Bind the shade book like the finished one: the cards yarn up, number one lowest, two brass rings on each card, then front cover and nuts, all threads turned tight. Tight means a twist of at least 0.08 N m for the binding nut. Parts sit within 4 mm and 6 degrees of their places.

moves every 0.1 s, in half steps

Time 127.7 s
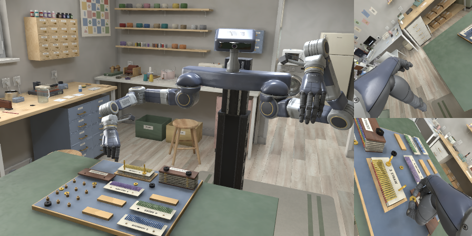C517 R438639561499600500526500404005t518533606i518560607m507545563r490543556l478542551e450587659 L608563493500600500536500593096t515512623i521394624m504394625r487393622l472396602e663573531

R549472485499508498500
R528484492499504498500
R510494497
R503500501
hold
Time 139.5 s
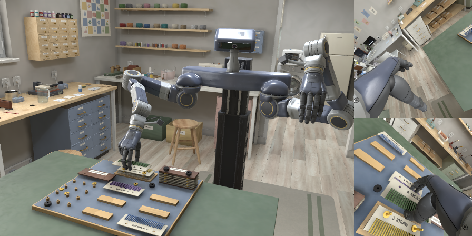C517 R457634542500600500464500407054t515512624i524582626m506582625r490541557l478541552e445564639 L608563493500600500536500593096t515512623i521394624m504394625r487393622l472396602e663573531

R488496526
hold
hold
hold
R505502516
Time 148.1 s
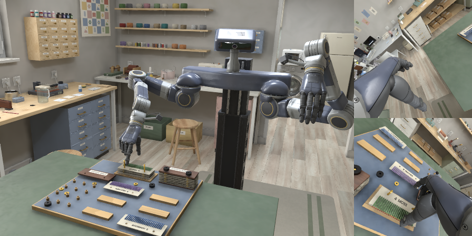C517 R455634554500600500464500407060t515495625i515595626m506544574r490540566l479539559e449566655 L608563493500600500536500593096t515512623i521394624m504394625r487393622l472396602e663573531

R421520447t500512500i500488493e479518457
R411522441t500509496i500489488e478522448
R411522441t500511490i501489483e480522444
R411522441t501512483i501490488
R411522441t500509486i501490494
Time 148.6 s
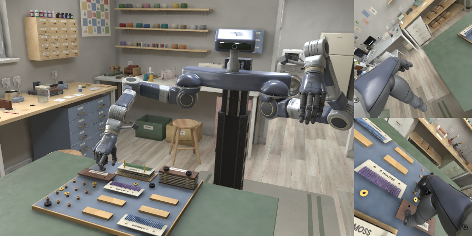C517 R430639537501600501464501407032t517513612i516576608m506544574r490540566l479539559e443574641 L608563493500600500536500593096t515512623i521394624m504394625r487393622l472396602e663573531

R411522441t501511491i501490499
R410522440499502503500t501510497i501495500e493532430
R410520440i500499500e498528422
R410520440t499500499i500497499m500500499r500500499l500500499e504536414
R418520444t499498500i500498500m500499500r500500501l500499500e510538408
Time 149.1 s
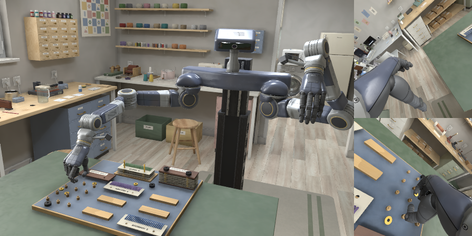C517 R405645521501600501463501407018t517523606i517568608m506544574r490540565l479539559e442584620 L608562493500600500536500593096t515512623i521394624m504394625r487393622l472396602e663573531

R426520451498500501500t499500500l500500501e518528410
R449518465t501503500r500500501l500500501
R473516481t501504500
R490508495t501502499i501497499m500501499r500500499l500500499
R498502501t500502500i500499500m500501500
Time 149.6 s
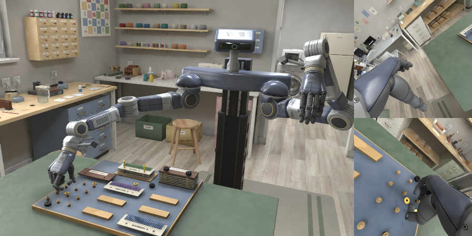C517 R395649514500600500464500407015t517526606i518567608m506543574r490540566l479539560e445590604 L608563493500600500536500593096t515512623i521394624m504394625r487393622l472396602e663573531

Ri500498499
Ri499501500
R503502501i500501500
R504514500l500500501
R508528498
R508530498
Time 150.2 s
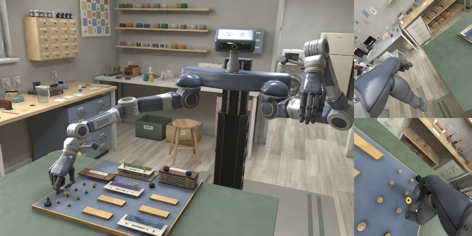C517 R396652514500600500463500407014t517527606i518567608m506544574r490540566l478539560e445592604 L608563493500600500536500593096t515512623i521394624m504394625r487393622l472396602e663573531

R504526500
R501520502
R502518503
R502510503
R502506503
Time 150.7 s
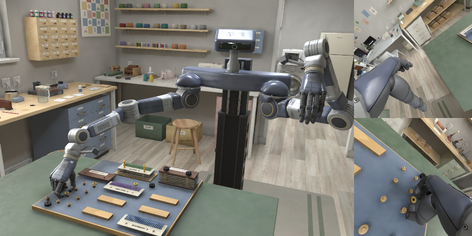C517 R396657513500600500463500407014t517527606i518567607m506544574r490540566l478539560e446595603 L608563493500600500536500593096t515512623i521394624m504394625r487393622l472396602e663573531

Rt501503500i500497501
Rt501505500i500496501
hold
Ri500496500
Ri500495500
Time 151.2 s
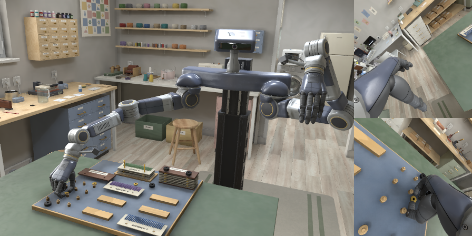C517 R396657513500600499463499407008t518531606i518564607m506544574r490540566l478539560e446595603 L608563493500600500536500593096t515512623i521394624m504394625r487393622l472396602e663573531

Rt500501500
Rt500502501i501496501
Rt500499500i500500501
Rt500502498i500497498m500500499l501500499
Rt501507496i501493496m500500497r500500497l501500497
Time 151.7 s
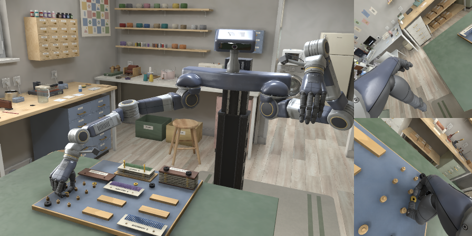C517 R396657513500600499463499407006t518532606i518561607m506544574r490540566l478539560e446595603 L608563493500600500536500593096t515512623i521394624m504394625r487393622l472396602e663573531

Rt501511495i502490495
Rt501510496m500500497r500500497l501500497
Rt501511495i502489495m500500497r500500497l501500497
Rm500500497
Rm500500497r500500497l500500498
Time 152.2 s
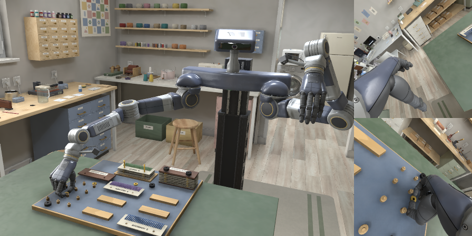C517 R396657513500600500463499407004t518533606i519560607m506544569r490540561l479539555e446595603 L608563493500600500536500593096t515512623i521394624m504394625r487393622l472396602e663573531

Rm500500497r500500497l500500498
R502498503
R502488503m500500497r500501498l500501498
R502474503
R509462507m500500497
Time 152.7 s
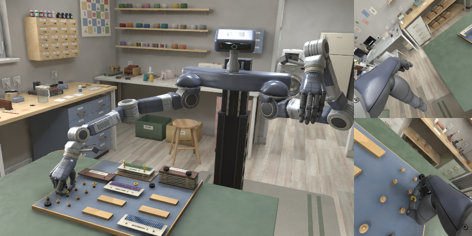C517 R396654514500600500463500407004t518533606i518560607m506544565r491540558l479540552e445593604 L608563493500600500536500593096t515512623i521394624m504394625r487393622l472396602e663573531

R534458517m500501498r499501499l500501499e485464541
R561458531e481454570
R578470544e483454578
R587480548500498500500r500501499l500501499
R593486547
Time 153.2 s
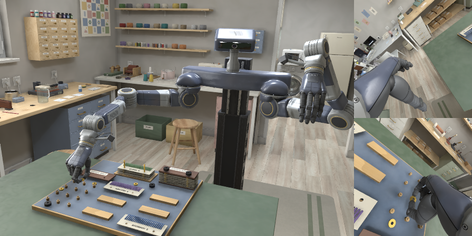C517 R412644522499600500464499407005t518533606i518560607m506545563r490541557l478541551e441582622 L608562493500600500536500593096t515512623i521394624m504394625r487393622l472396602e663573531

R593488547501498497500
R592486545501498497500e503464547
R592484545e506458541
R593484547502498499500e508462540
R592486548e508468537
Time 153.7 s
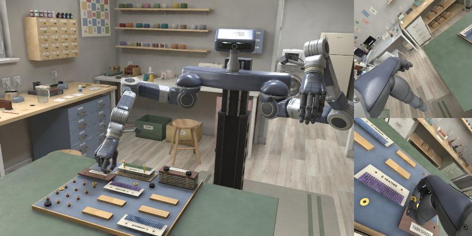C517 R438640534499600500465500406005t518533606i518560607m506545563r490542556l478542551e443573636 L608563493500600500536500593096t515512623i521394624m504394625r487393622l472396602e663573531

R591486546500498500500e509470534
R591486546e509476527
R591486546501498497500e510476524
R585486545
R568490536502498499500
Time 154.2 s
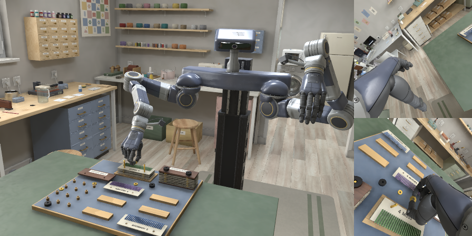C517 R462636547500600500466500406005t518533606i518560607m506545563r490542556l478542551e445567644 L608563493500600500536500593096t515512623i521394624m504394625r487393622l472396602e663573531

R548494525
R524498513
R508502505
hold
hold
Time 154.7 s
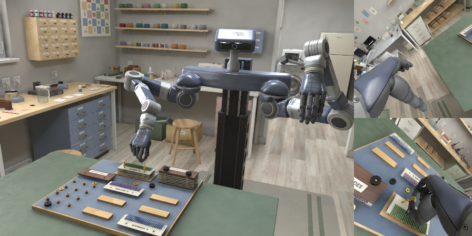C517 R468635550500600500467500406005t518533606i518560607m506545563r490542556l478542551e446566645 L608563493500600500536500593096t515512623i521394624m504394625r487393622l472396602e663573531

R505512501499498494500
R510520501497500490500
R507520500498500492500
R503514501
R498510501
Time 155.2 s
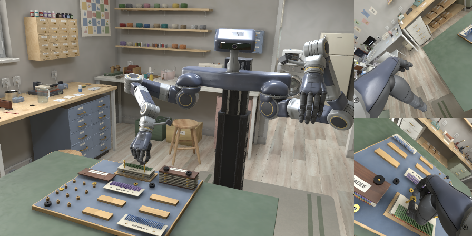C517 R470638550505600499467501405005t518533606i518560607m506545563r490542556l478542551e445570646 L608563493500600500536500593096t515512623i521394624m504394625r487393622l472396602e663573531

R497508499
R497508499
R498508501
R501508502
hold
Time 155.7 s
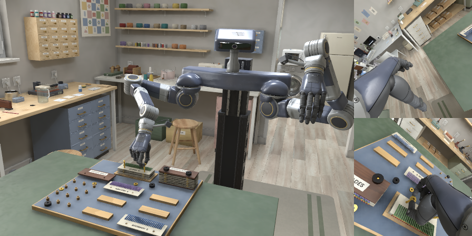C517 R469640549505600499467501405005t518533606i518560607m506545563r490542556l478542551e445571646 L608563493500600500536500593096t515512623i521394624m504394625r487393622l472396602e663573531

R504504502
hold
hold
hold
R501514502e498500497
R501528502e498510492
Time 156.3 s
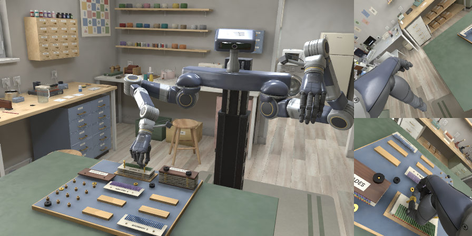C517 R469642549505600499467501405005t518533606i518560607m506545563r490542556l478542551e445572646 L608563493500600500536500593096t515512623i521394624m504394625r487393622l472396602e663573531

R501532502e497520495
R501530502t501509496i501492497r500501500e497518495
R501518502t500503499i500497499
R501508502t500499500i500501500r500499500
Rt500497500i500502499r500499500
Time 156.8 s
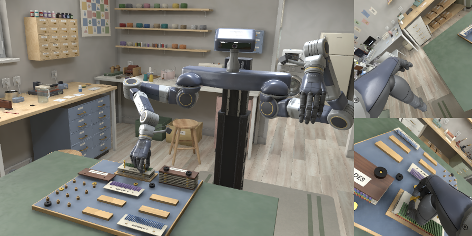C517 R470647549505600499467501405005t518533606i518560608m506545563r490542556l478542551e444576645 L608563493500600500536500593096t515512623i521394624m504394625r487393622l472396602e663573531

Rt500496501i500504499
Rt500495500i500506500m500499502r500500502l500499501
Ri499505501m500499506r500500504l500498504
Rr500499503l500499503
Rm500500506r500499506l501499505
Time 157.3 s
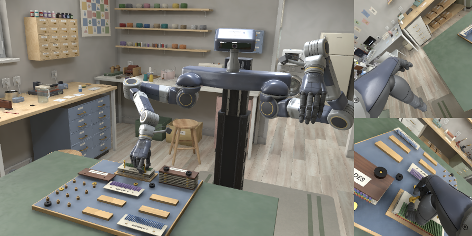C517 R469647549505600499467501405013t518527606i517567608m506544568r490541559l478540554e444576645 L608563493500600500536500593096t515512623i521394624m504394625r487393622l472396602e663573531

Rm500500506
Rr500500504l500500503
Rm500500503r500500502l500500502
Rr500500502l500500502
R501498502m500500501
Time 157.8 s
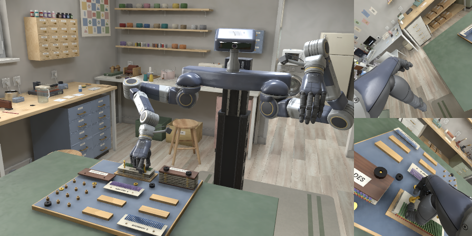C517 R469647549505600499467501405013t518527606i517567608m506544574r490540565l478540559e444576645 L608563493500600500536500593096t515512623i521394624m504394625r487393622l472396602e663573531

R501482502t499500500
R498468501498502501500r500500501l501499501
R486464499498514501500
R474470495500524500500
R466482490501530502500e498484480
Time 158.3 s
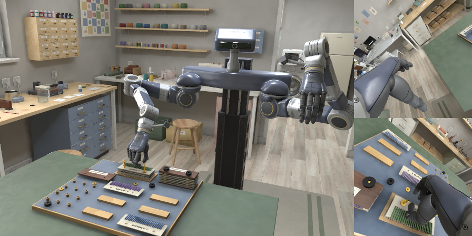C517 R465639548505600498456500410013t517527606i517567608m506543574r490540566l479539560e445572645 L608563493500600500536500593096t515512623i521394624m504394625r487393622l472396602e663573531

R461496489501534502500e495490475
R459504490501536502500e493500474
R462508490501536502500e492506472
R462510490501536502500e493506469
R462510490501534502500e495502468
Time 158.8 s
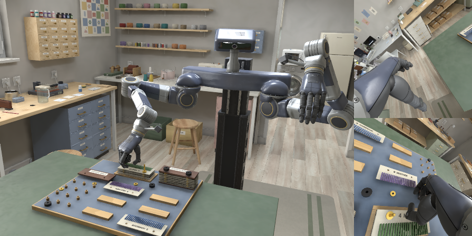C517 R454640545503600498429500430013t517527606i517567608m506543574r490540566l479539560e443572638 L608563493500600500536500593096t515512623i521394624m504394625r487393622l472396602e663573531

R462510490501534502500
R462510490500536500500
R461510489500536500500
R461510489501534502500
R462510490501534502500e498500462
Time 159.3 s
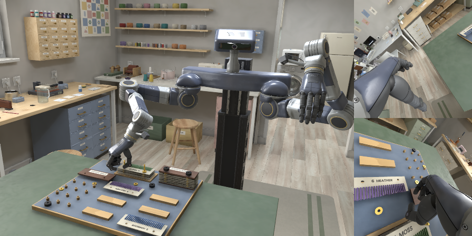C517 R443643542502600498410501457013t517527606i517567608m506543574r490540566l479539560e442575629 L608563493500600500536500593096t515512623i521394624m504394625r487393622l472396602e663573531

R462510490501534502500
R462510490501534502500
R462510490501536502500
R459508490501536502500
R459510490501534502500e504502460
